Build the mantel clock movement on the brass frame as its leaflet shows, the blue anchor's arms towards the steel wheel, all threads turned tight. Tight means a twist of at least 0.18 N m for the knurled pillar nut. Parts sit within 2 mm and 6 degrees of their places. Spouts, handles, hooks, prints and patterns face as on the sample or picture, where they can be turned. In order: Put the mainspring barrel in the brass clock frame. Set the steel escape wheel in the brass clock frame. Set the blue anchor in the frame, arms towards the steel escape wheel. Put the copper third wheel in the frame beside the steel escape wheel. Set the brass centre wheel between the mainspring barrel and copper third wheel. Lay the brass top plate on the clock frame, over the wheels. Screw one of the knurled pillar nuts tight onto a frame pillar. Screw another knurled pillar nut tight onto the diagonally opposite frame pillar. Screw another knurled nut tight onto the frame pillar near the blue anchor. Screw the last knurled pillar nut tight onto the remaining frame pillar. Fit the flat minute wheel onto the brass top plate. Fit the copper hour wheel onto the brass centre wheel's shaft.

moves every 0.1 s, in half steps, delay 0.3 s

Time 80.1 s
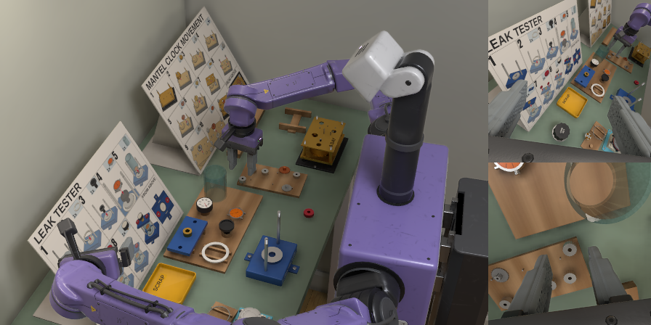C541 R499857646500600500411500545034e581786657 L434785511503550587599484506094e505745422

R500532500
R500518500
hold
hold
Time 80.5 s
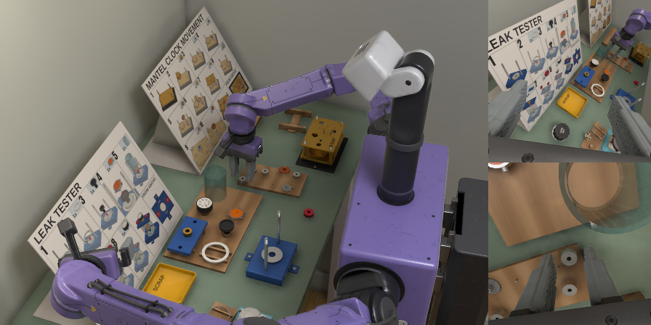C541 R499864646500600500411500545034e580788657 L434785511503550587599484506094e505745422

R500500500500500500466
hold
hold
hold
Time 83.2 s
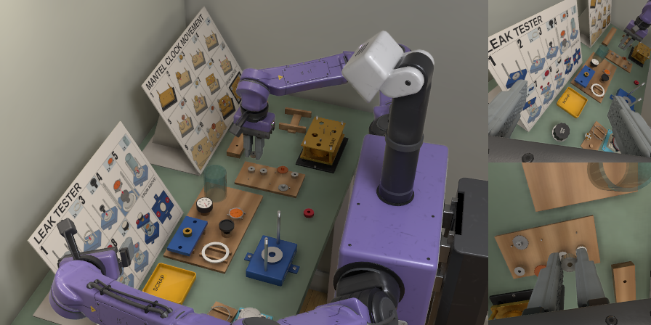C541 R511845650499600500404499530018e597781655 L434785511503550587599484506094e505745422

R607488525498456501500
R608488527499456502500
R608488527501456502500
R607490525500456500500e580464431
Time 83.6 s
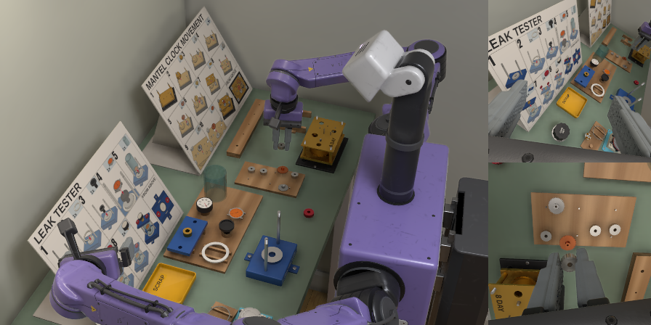C541 R527843654498600500400498507018e611776650 L435785511503550587599484506094e505745422

R601492525500458500500
R585502519498466501500
R563512517498474501500
R538524510500484500500
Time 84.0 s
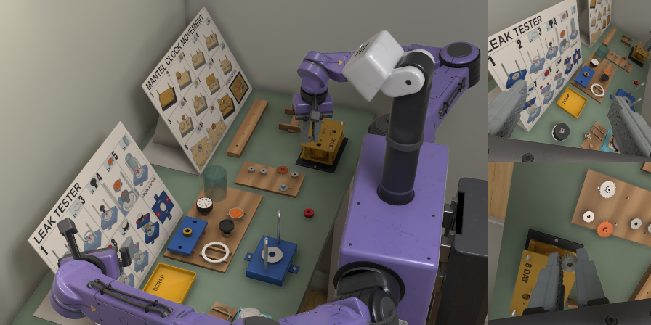C541 R545841659497600499402497481018e627771639 L435785511503550587599484506094e505745422

R521526507
R507522502
hold
hold
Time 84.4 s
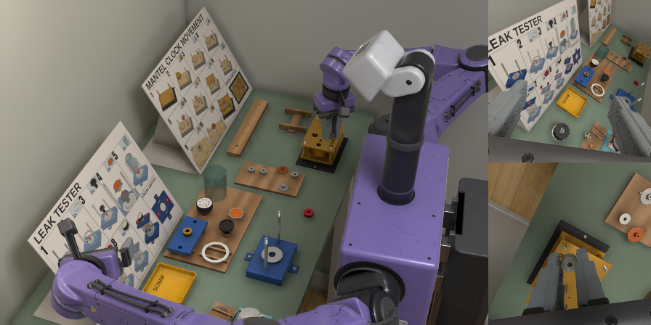C541 R557842662497600498407496465018e635768631 L435785511503550587599484506094e505744422

hold
R498506499497500503500
R498514499
R498524499497498503500
R500526500
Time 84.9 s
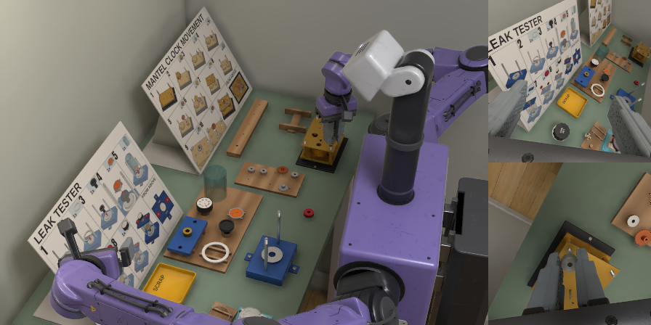C541 R558845662497600498407496463018e635768631 L435785511503550587599484506094e505744422

R500524500499500502500
R500518500
R500514500
R500510500
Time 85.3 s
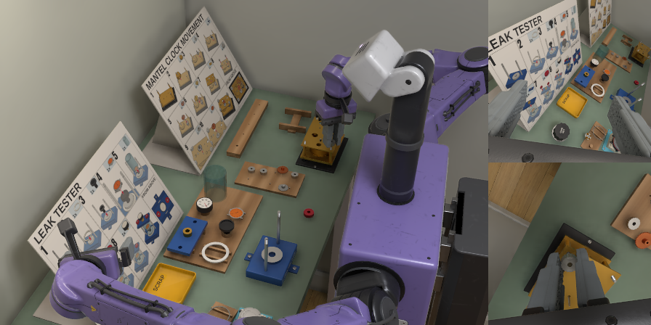C541 R558849662495600497407494463018e634770632 L435785511503550587599484506094e505744422

hold
hold
hold
R499500498500500500510
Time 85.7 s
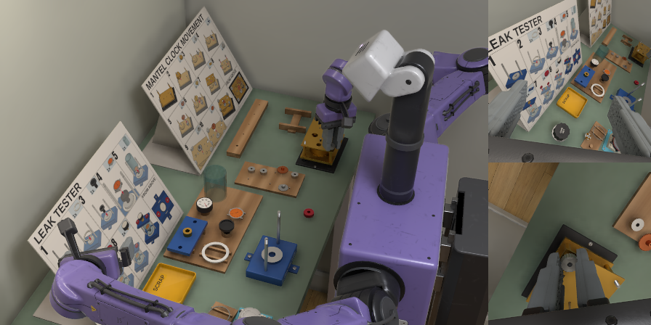C541 R558851662495600497407494463018e634770632 L435785511503550587599484506094e505744422

R499500498500500500508
hold
hold
R500500500
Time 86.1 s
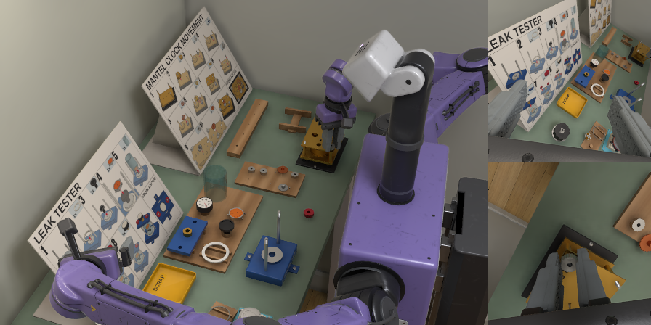C541 R558852662495600496407494463028e634770632 L435785511503550587599484506094e505744422

R498500501
R498500499500500500474
R498500499
hold
hold
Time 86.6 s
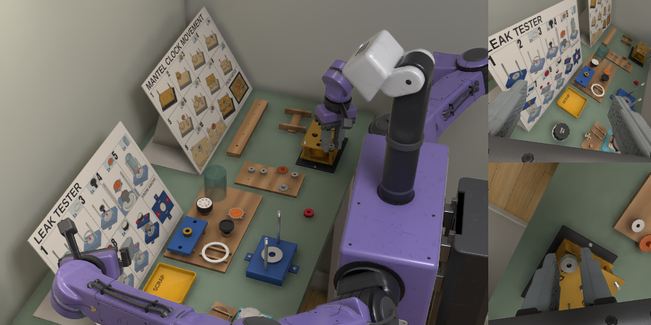C541 R558852662495600497407494463018e634770632 L435785511503550587599484506094e505744422

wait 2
R496500499498544499500
R496500499495586497500
R496500499493622496500e506514498
R496500499493632496500
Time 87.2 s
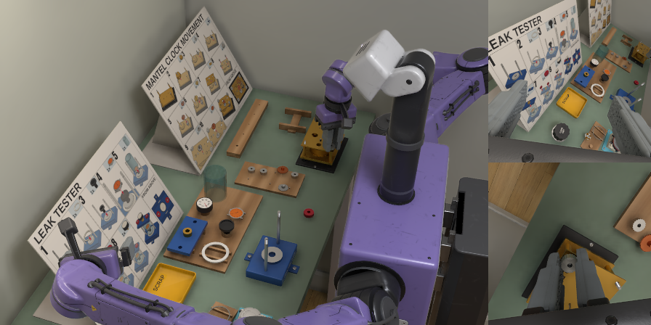C541 R558852662495600497406494467018e634771633 L435785511503550587599484506094e505744422

R496500499493636496500
R496500499493636496500
R498500499493636496500
R498500499493634496500
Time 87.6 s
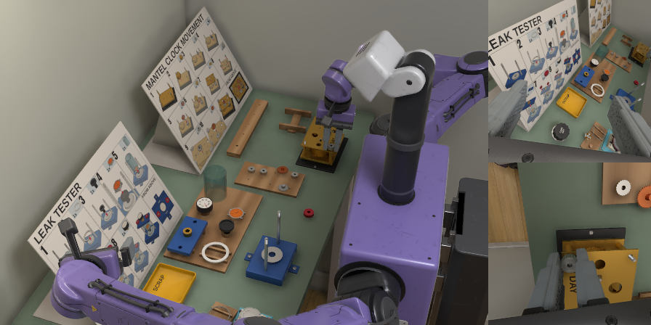C541 R558852662495600496405496530018e635773632 L435785511503550587599484506094e505745422

R498500499493634496500
R498500499492634494500
R497500497490636495500e501526502
R497500497491636496500
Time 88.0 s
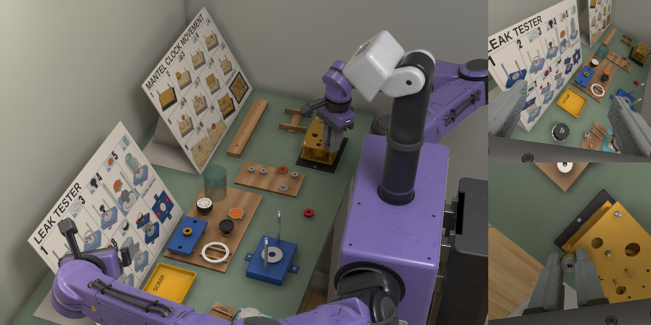C541 R558852662495600497454500589018e636777632 L435785511503550587599484506094e505745422

R497500497491636496500
R497500497491636496500
R497500497489634497500
R497500497489634499500
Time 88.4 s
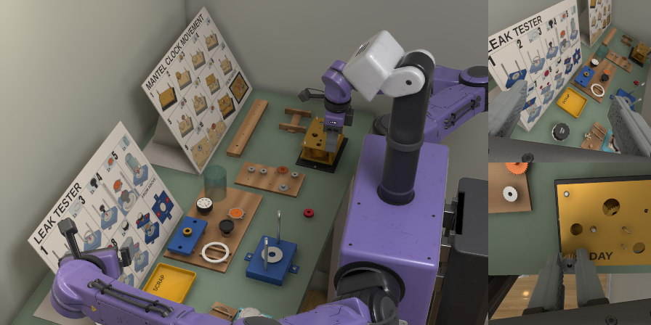C541 R558852662495600498530503595018e637782631 L435785511503550587599484506094e505745422

R497500497491634498500
R497500497491636498500
R497500497491636496500e498534494
R497500497491636496500
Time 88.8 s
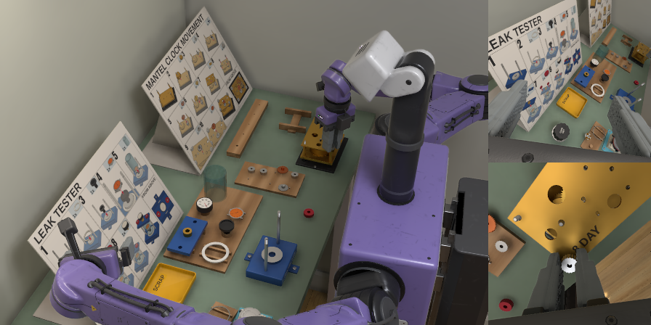C541 R558852662496600497589505546018e637787630 L435785511503550587599484506094e505745422

R497500497491636496500
R495500497493636496500
R495500497493634496500
R495500497493634496500
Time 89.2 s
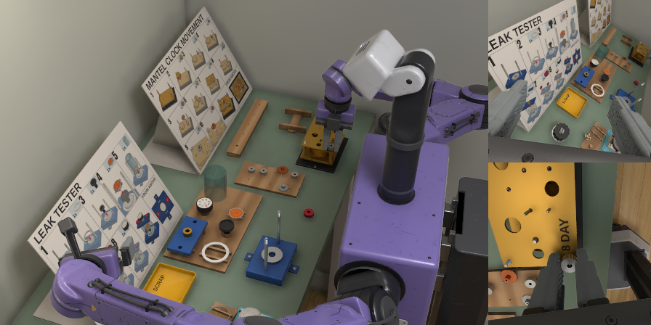C541 R558852662495600497595504469018e637793629 L435785511503550587599484506094e505744422

R495498497491634496500
R495498497491636496500
R495500497491636496500
R495500497491636496500
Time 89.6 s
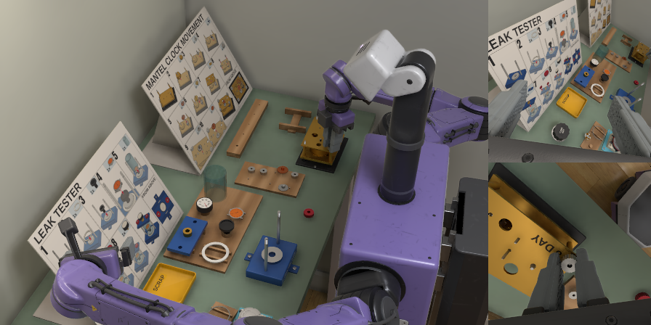C541 R558852662495600498545500411018e636801627 L435785511503550587599484506094e505744422

R495500497491634496500
R495500497489628497500
R495500497492592500500
hold
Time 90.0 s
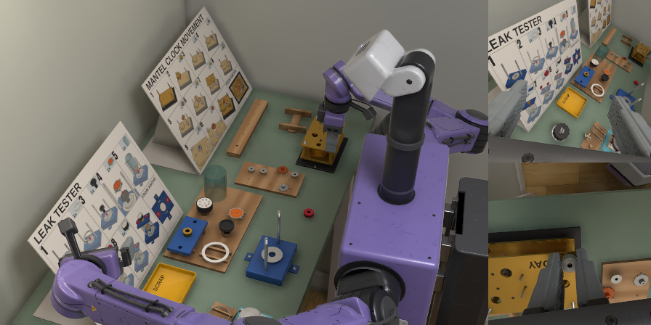C541 R558852662496600498468497405018e635808625 L435785511503550587599484506094e505744422

R495500497497516503500
hold
hold
R495500497497500503510
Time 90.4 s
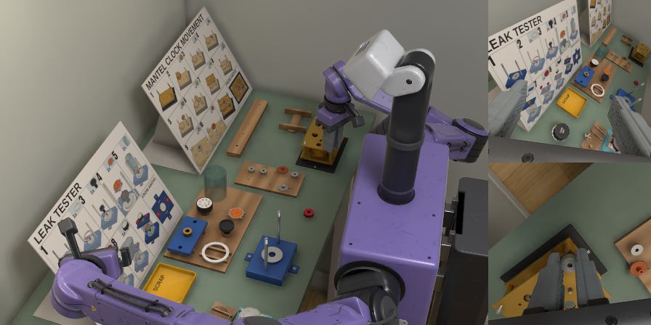C541 R558852662496600498427496432018e632814624 L435785511503550587599484506094e505744422

R495500497497500503509
hold
hold
R500498500501492502500
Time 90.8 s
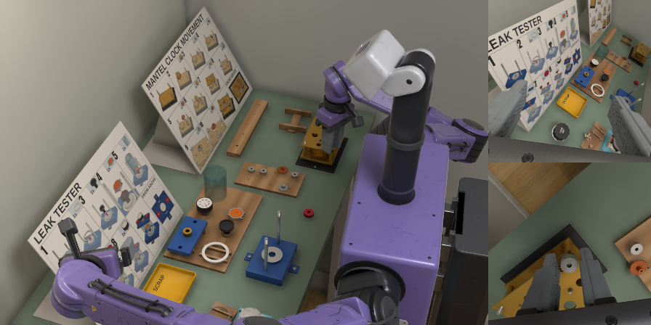C541 R558852662496600497426495433027e632815624 L435785511503550587599484506094e505744422

R500498500502456501500e509478508
R500500500505414503500
R500500500506382505500
R500500500506370505500
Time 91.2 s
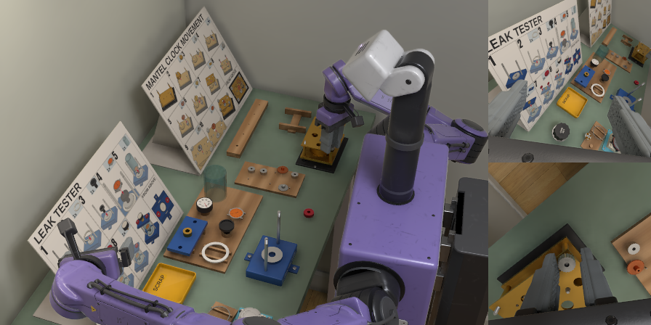C541 R557852662495600497428494431027e632815624 L435785511502550587599484506094e505744422

R500498500506366507500
R500498500508366506500
R500500500508366506500
R500500500507366504500
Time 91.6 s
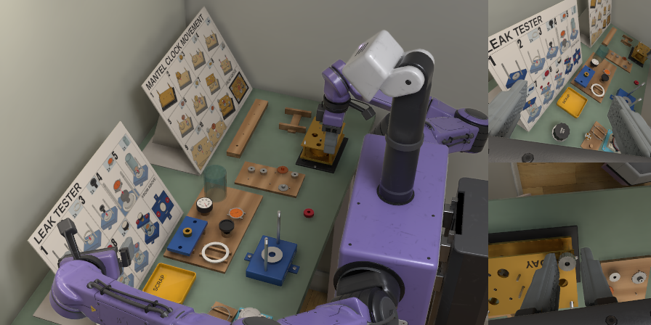C541 R557852662495600496485496401027e634808626 L434785511503550587599484506094e505744422

R500500500507366504500
R502498499507366504500
R500498500506366507500
R500498500506366507500
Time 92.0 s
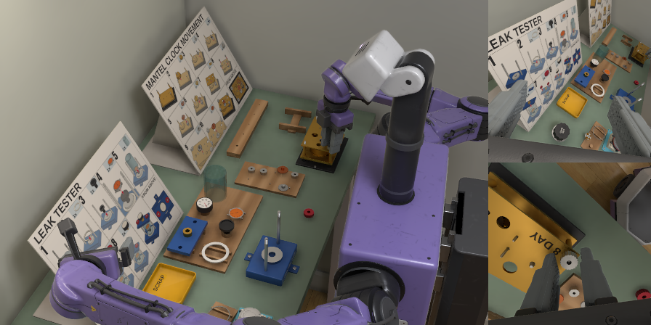C541 R557852662495600496560500420027e636801628 L435785511503550587599484506094e505744422

R500500500506366507500
R500500500508366506500
R500500500507366504500
R500500500507366504500
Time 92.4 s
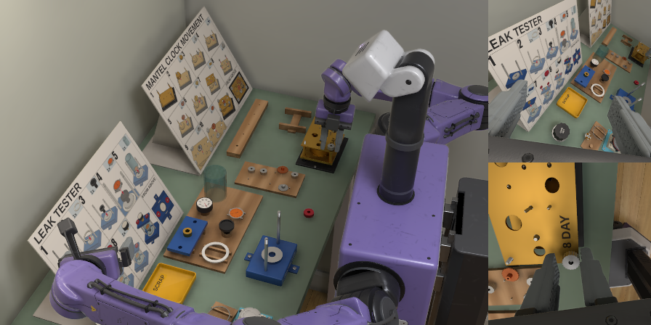C541 R557851662495600496599505486027e637794629 L435785511503550587599484506094e505744422

R500500500507368504500e500462506
R501500502506368507500
R500498500506366507500
R500498500506366507500
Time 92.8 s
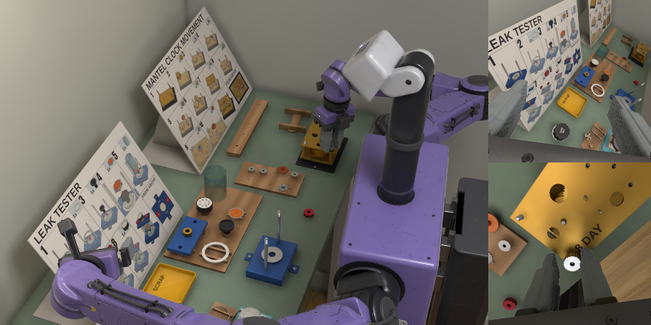C541 R557852662495600496573506568027e637786631 L435785511503550587599484506094e505744422

R502500499508366506500
R500500500508366506500
R500500500507366504500
R500500500507366504500e492466507
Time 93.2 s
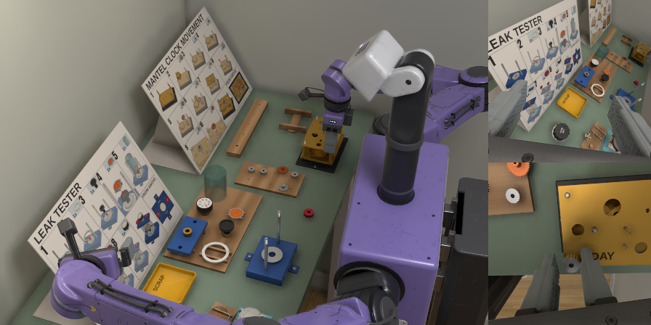C541 R557851662495600496503504600027e636781631 L435785511503550587599484506094e505744422

R500498500507366504500
R502500499506366505500
R500498500506366505500
R500500500506366505500
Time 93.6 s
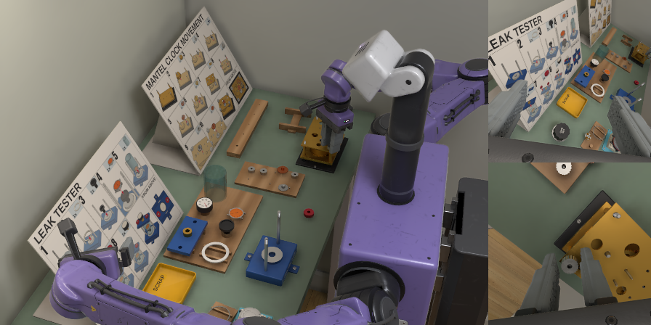C541 R557851662495600497439499579027e636777632 L435785511503550587599484506094e505744422

R500498500508366506500
R500500500506372505500
R502500499505410503500
R500500500502452501500
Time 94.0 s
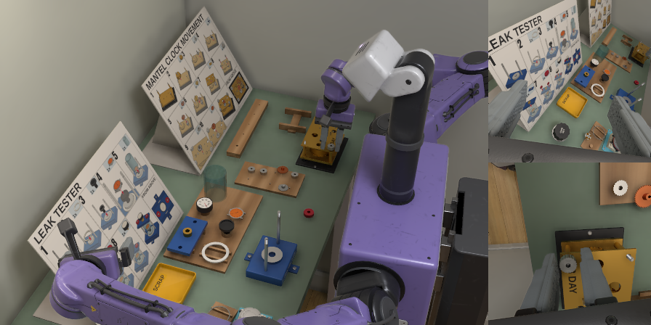C541 R557851662495600496401495512027e635773633 L435785511503550587599484506094e505744422

hold
hold
hold
R500500500500500500473
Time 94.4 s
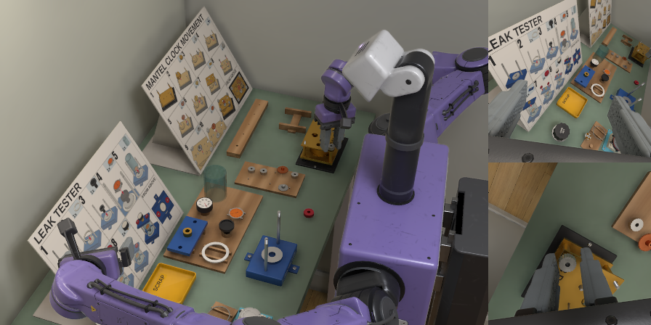C541 R557851662495600496407494463027e634770633 L435785511503550587599484506094e505744422

hold
hold
hold
R497500497498508501500
R497500497498544499500e500502500
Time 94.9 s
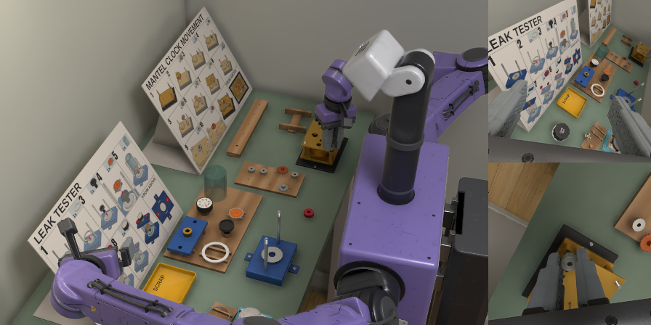C541 R558851662495600497407494463018e634770633 L435785511503550587599484506094e505744422

R497500497495586497500
R497500497493618496500
R497500497493632496500
R497500497493636496500
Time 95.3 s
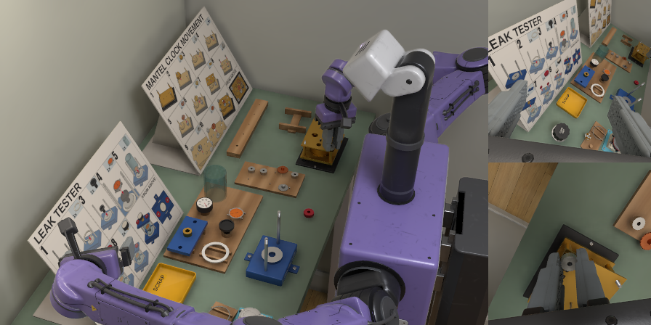C541 R558851662495600497405494469018e634770633 L435785511503550587599484506094e505744422

R497500497493636496500e507522496
R495500497493636496500
R495500497493636496500
R495500497492636494500
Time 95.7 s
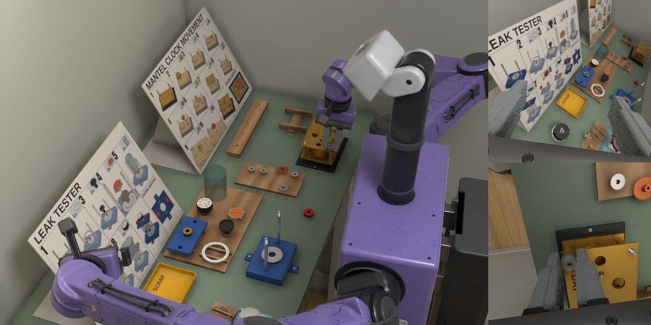C541 R558851662495600497412497548018e635775632 L435785511503550587599484506094e505745422

R495500497491636496500
R495500497491634496500
R495500497491636496500e503526497
R495500497491636496500
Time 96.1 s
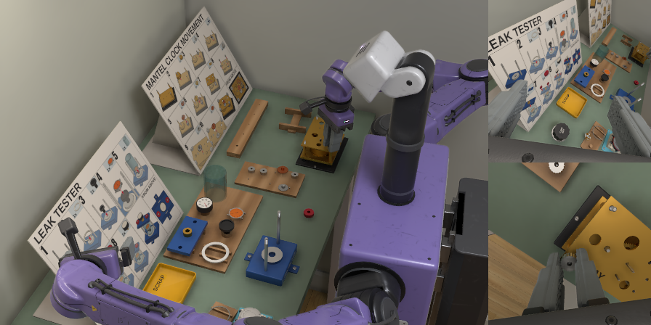C541 R558851662495600498463500593018e636778631 L435785511503550587599484506094e505745422

R497500497491636496500
R497500497491636496500
R497500497491636496500
R495500497491636496500
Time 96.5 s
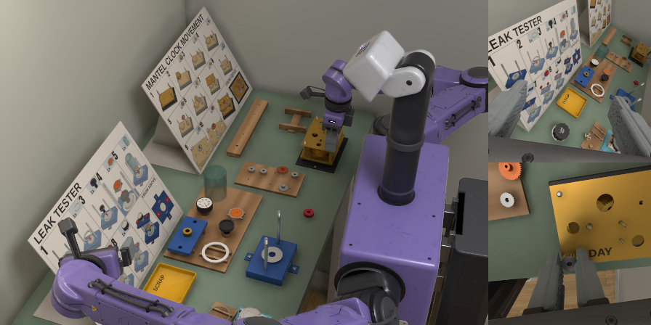C541 R558851662495600498540504592018e637782631 L435785511503550587599484506094e505745422

R495500497491636498500
R495500497491634498500
R495500497491634498500
R495500497491636496500
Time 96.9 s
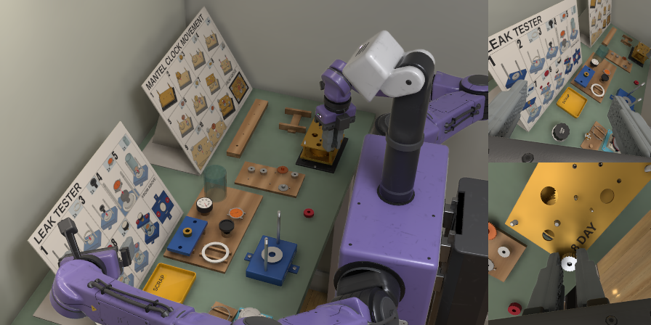C541 R558851662496600497596505527018e637790630 L435785511503550587599484506094e505745422

R495500497493636496500e498538492
R495500497493636496500
R495500497493636496500
R495500497491636496500
